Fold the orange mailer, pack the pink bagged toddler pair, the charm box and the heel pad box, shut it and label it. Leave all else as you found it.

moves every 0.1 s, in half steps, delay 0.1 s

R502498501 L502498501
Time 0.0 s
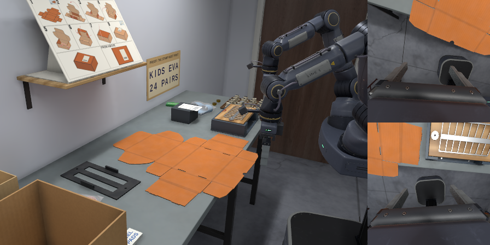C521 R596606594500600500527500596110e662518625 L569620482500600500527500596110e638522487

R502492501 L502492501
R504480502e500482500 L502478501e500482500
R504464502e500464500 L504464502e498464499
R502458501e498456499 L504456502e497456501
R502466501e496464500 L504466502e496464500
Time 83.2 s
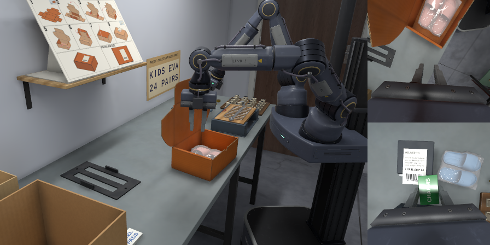C521 R534625651467594510531501595049e600507637 L513600488500600500599500484026e591537480

R550486404500506500500 L506482474500536500500
R544488403500506500500e542492414 L511480474500534500500e507506488
R537486399500506500500e545496412 L512480477500532500500
R530486396500506500500e544502419 L510484480500528500500
R523486397498504499500e541506426 L506490492499516502500
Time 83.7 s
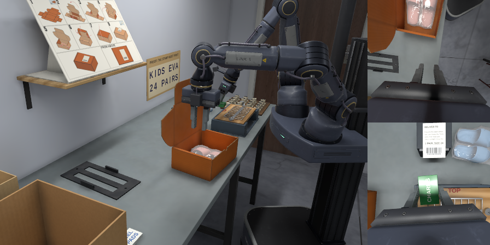C521 R547622625468594513537500593049e612503614 L514596481501600500588500453026e592538477

R517486395498504499500e542512431 L503496497
R513486395500506500500e537514437
R512486392500506500500e534518438
R507488395498506499500e527522440
R499490398498506499500e517526444 L503498503
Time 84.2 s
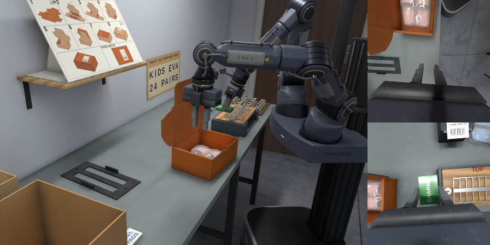C521 R551618596468594515542499591049e623507595 L515595480500600500584500446026e593538476

R489494396498506499500
R476500399498506499500
R463506405499506502500
R454508407499506502500
R449510410498506499500
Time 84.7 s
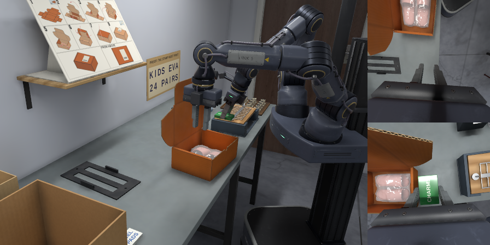C521 R546618568470594517548500588049e623516578 L515595480500600500584500447026e593538476

R445510413498506499500
R444512414499504502500
R448510420499504502500
R462506439
R477502462497502501500
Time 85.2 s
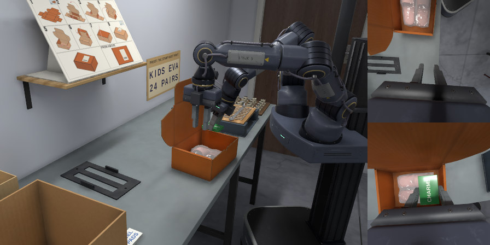C521 R530621542471594519553499585049e609534564 L515595480500600500585500447026e593538476

R490500483
hold
hold
R501498503500500500500
hold
hold
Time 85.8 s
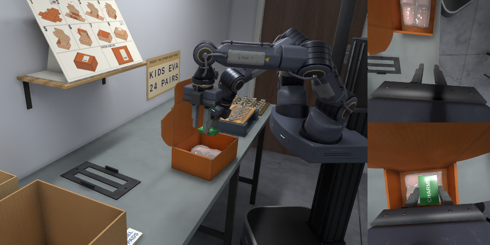C521 R527622538471594518553500585049e607536564 L515595480500600500585500447026e593538476

L502496505
hold
hold
hold
R501512503
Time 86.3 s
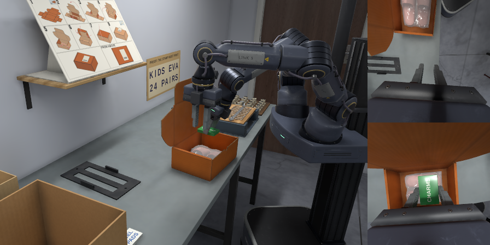C521 R527622538471594518553500585049e607536564 L515595480500600500585500447026e593538477

R501528503
R503548503
R504558502
R502552501
R501536503
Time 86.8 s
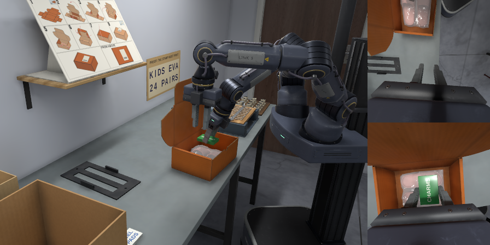C521 R528633538471594519553500585049e606541561 L515595480500600500585500447026e593538477

R501524503
R501518503
R502516501
R502514501500500500515
R502508501
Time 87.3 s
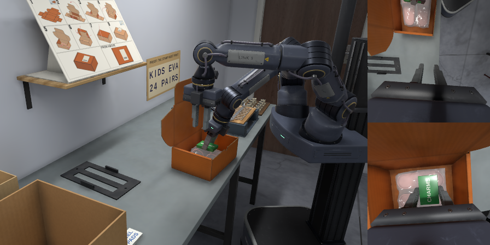C521 R527640538471594519553500585049e604545559 L515595480500600500585500447026e593538477

hold
hold
hold
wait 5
R502498505
hold
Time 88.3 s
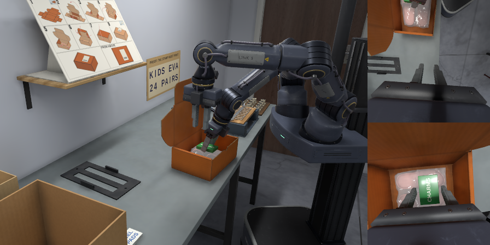C521 R527640538471594518553500585064e604545559 L515595480500600500585500447026e593538477

hold
hold
R502484501 L507496503
R504464500 L514494503
R509434499 L524490504
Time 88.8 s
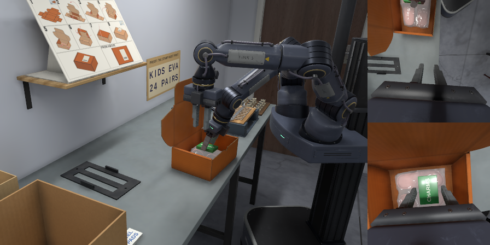C521 R527638538471594518553500585064e604544560 L515594480500600500585500447026e594537476

R515414500 L533486505
R532414500e540456514 L534484506
R549426503 L534484506
R548454505 L526488504
R537476504 L516492502
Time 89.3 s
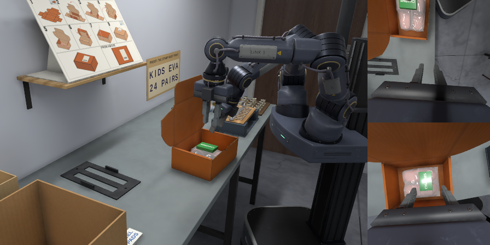C521 R537617538471594518553500585064e616531565 L524591481500600500585500447026e602531475

R520492504 L507496503
R507496503
hold
hold
B500503498
B501510493
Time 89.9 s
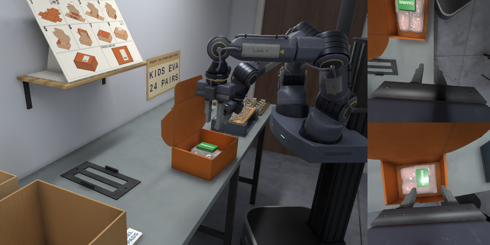C521 R539616538471594518553500585064e618530565 L525591481500600500585500447026e603531475

B503521485
B505532477
B506541471
B508549465
B509556460
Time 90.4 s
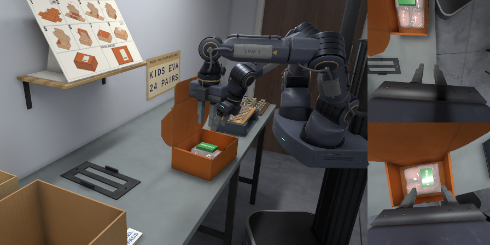C521 R535616533472594520559500581064e616530554 L517591476500600500581500441026e595531465

B510561457
B511564454
B511566452
B511565454
B510562455
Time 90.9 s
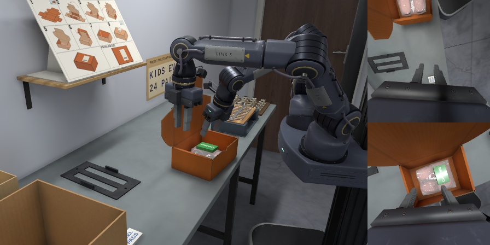C521 R525616519476594525571500570064e608530527 L498591467500600500570500429026e573531443

B509556460
B508550464
B507542470
B505532477
B503522484
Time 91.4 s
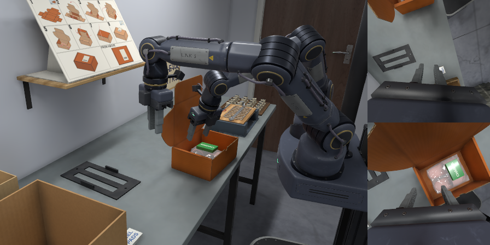C521 R514616509480594528581500559064e597530505 L479591461500600500559500419026e550531427

B501511492
hold
hold
hold
hold
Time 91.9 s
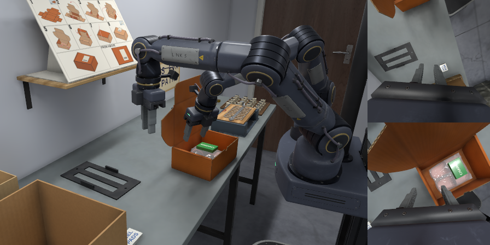C521 R512616508481594528583500556064e594530501 L476590461500600500556500417026e545531424

hold
hold
hold
R512496513501492498462 L500508494500488500540
R522492526500482496500 L500520485502476501540
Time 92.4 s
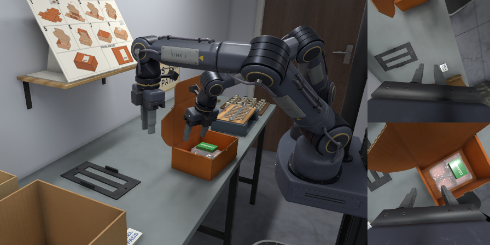C521 R512616508481594529582500557064e594530501 L475591460500600500557500418026e545531424

R530488536500472496500 L500526478502468501540
R537486548500466494500 L499530476502464501540
R540486549500464494500 L499532476504464502534
R540486551499464491500 L497532475504462502500
R541486552499462491500 L499530476504462500500
